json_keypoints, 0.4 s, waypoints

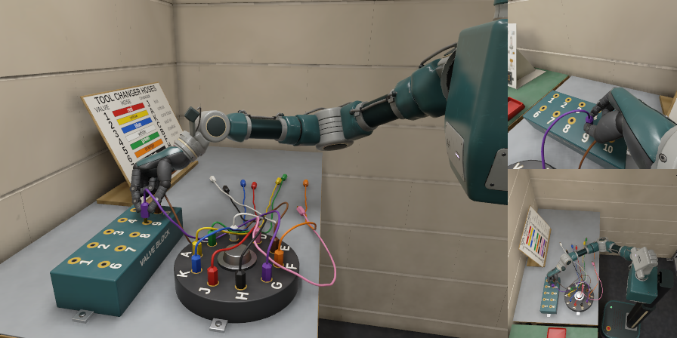R 637 35 105, -12 61 -78, 97 24 5, 3, tips 15 34 124, 16 57 126, 7 45 62, -10 43 56, -22 42 51. Base. Camera 223 578 404, 31 -90 -32, -95 -32 1
{"arm": {"points": [651.1, -38.6, 198.4, 626.3, 32.4, 104.2, 648.1, 37.9, 105.3], "thumb": [15.3, 33.8, 124.3], "index": [15.8, 57.3, 125.5], "middle": [6.7, 45.4, 62.2], "ring": [-9.8, 42.8, 55.6], "little": [-21.8, 41.6, 50.7]}, "base": [0.0, 0.0, 0.000]}

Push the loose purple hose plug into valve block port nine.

{"arm": {"points": [651.1, -38.6, 208.3, 627.5, 32.7, 114.2, 646.9, 37.6, 115.2], "thumb": [16.0, 47.8, 120.3], "index": [17.9, 43.3, 120.6], "middle": [6.6, 45.4, 62.2], "ring": [-10.0, 42.4, 55.7], "little": [-21.4, 41.6, 50.8]}, "base": [0.3, 0.2, 0.000]}
